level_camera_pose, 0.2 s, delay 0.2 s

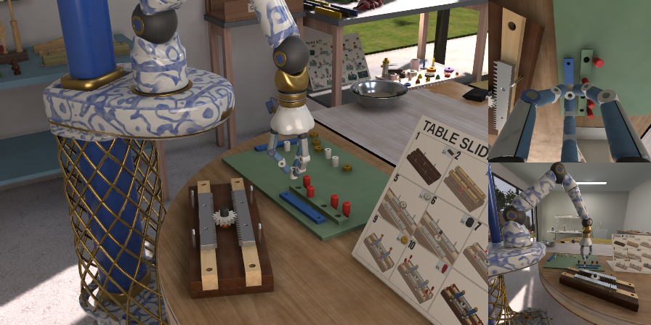R 82 567 1172, 1 100 0, 100 -1 -3, 11, tips 0 -13 146, 12 7 146, -12 7 147. Base. Camera 1426, -2 42 91, 100 4 0
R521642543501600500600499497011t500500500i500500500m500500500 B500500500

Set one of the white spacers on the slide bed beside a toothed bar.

R502638532500600500600500498000t500507497i490496495m511494494
